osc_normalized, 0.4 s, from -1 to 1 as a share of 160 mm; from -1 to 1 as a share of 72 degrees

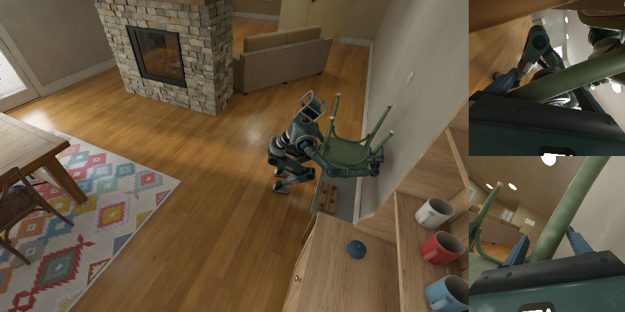R 588 -226 863, 6 86 50, 73 -38 57, 74. L 288 187 386, -48 -87 7, -38 28 88, 110. Base. Camera -266 -1763 2033, -15 71 -69, 98 20 0

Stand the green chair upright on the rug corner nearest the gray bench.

[-0.002, 0.002, 0.000, -0.005, -0.008, -0.002, 0.50, -0.003, -0.002, -0.001, 0.017, 0.032, -0.003, -0.26, 0.000, 0.000, 0.000]
